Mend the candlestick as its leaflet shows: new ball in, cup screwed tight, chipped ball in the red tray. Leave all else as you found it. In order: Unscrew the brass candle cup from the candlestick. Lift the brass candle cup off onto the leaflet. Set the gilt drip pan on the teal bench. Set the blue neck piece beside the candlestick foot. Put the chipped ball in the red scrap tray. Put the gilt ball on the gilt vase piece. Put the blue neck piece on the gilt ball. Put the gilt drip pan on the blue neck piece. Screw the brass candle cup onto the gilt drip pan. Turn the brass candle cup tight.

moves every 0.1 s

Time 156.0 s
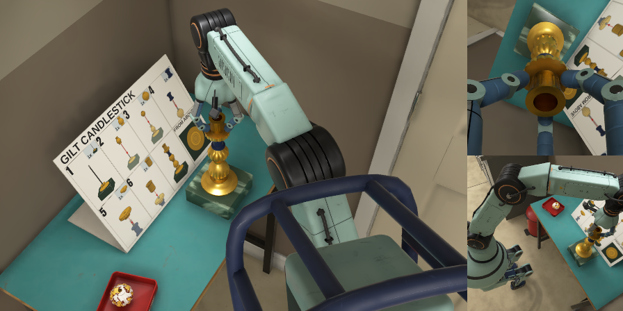C549 R491719465500600501409500542039t500473646i523514646m476514646e529662387

R500500500500448500500
R500500500500448500500t500504500i496498500m504498500
R500500500499448500500
R500500500499451500500t500504500i496498500m504497500
R500500500500470500500t500504500i496497500m500499500
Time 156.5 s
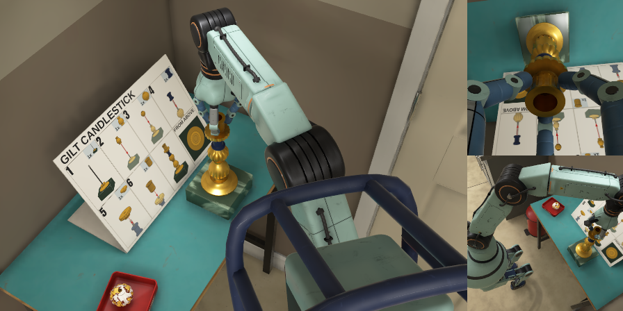C549 R491719466500600500411500454032t500476647i520513647m479512647e529663387

R500500500500489500500t500502500i497497499m503498499
Rt500508497i490493495m511495495
Rt500513494i484489491m519491491
Rt500515493i482488489m520490490
Rm518491491
hold
Ri483489490
R500499500500503500500t500515493i482488489m519490490
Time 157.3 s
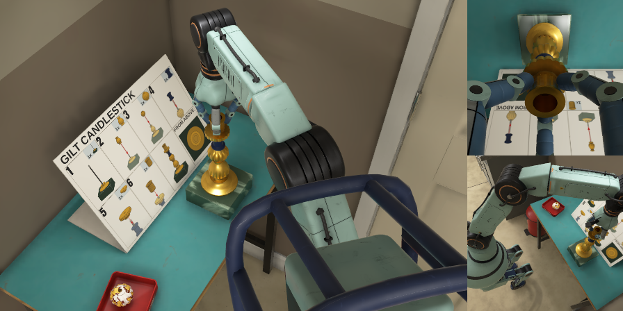C549 R491719466500600500413500450029t500478646i519512646m480511646e529663387

R500499500501522500500i481487489m520490490
R500499500501542500500i480487488m520489489
R500499500500550500500
R500499500500551500500
R500499500500552500500
